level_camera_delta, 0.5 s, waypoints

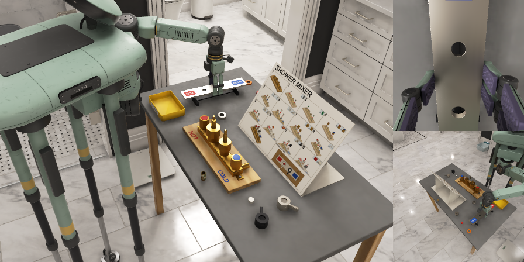R 80 971 1467, 0 100 0, 38 0 -93, 57. Base. Camera 1022, 0 64 77, 100 0 0

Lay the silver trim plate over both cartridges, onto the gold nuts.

R475414358500565500491 B500500500
